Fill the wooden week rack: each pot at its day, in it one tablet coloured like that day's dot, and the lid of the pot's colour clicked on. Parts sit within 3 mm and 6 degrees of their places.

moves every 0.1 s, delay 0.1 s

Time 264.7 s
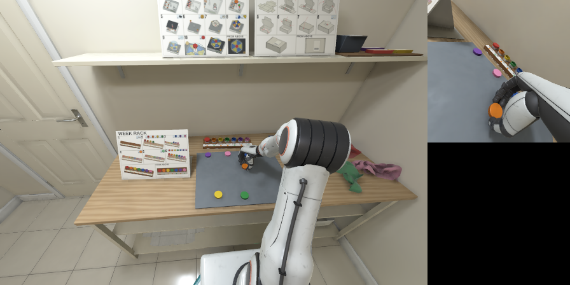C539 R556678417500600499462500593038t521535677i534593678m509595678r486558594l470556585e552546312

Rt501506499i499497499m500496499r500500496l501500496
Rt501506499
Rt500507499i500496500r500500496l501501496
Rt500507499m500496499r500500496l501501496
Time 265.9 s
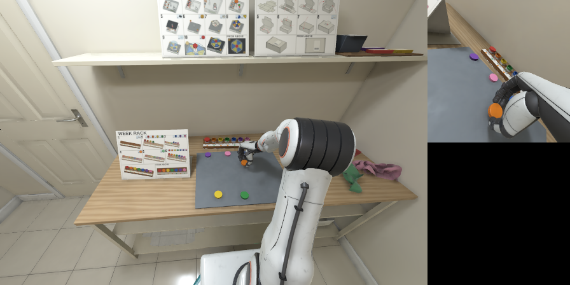C539 R553669419500600500465500594037t521535677i534592678m509593678r486559581l469558573e550544309

R475491528500505500500
R477492527501506499500
R479493524501506500500
R480492522501506500500
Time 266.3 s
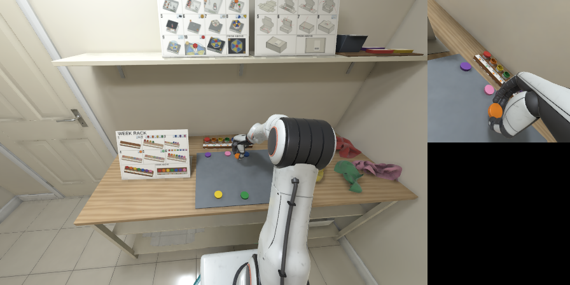C539 R543666431500600499473501596037t521535677i534592678m509593678r486560579l469559572e546546313

R481493521501506500500
R481493522501506500500
R482494521501506500500
R481493521501506500500
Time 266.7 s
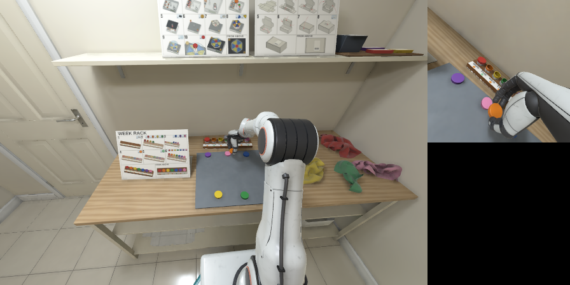C539 R535664441500600499482501598037t521535677i534592678m509593678r486560579l469559572e542549318

R480493522501506500500
R480493523501506500500
R479493525501507500500
R476492528501508500500
